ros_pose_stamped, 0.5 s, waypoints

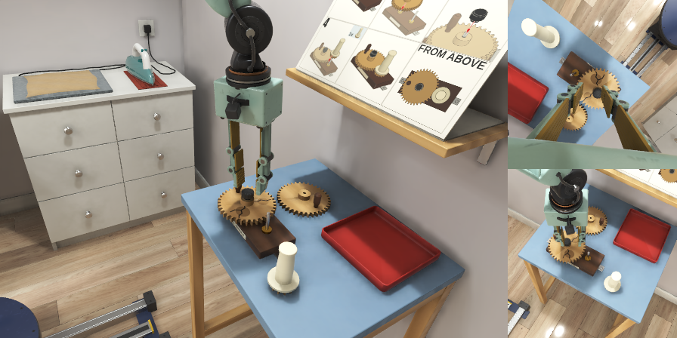R 813 -364 131, 6 -4 -100, -48 88 -6, 48. Camera 448 -948 594, 46 71 -53, 86 -50 6
pose: {position: {x: 0.8132, y: -0.3637, z: 0.1308}, orientation: {x: -0.247, y: 0.968, z: -0.025, w: 0.025}}
gripper: {position: 0.0484}

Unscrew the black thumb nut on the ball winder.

pose: {position: {x: 0.8244, y: -0.3389, z: 0.1284}, orientation: {x: -0.106, y: 0.994, z: 0.002, w: 0.000}}
gripper: {position: 0.0454}
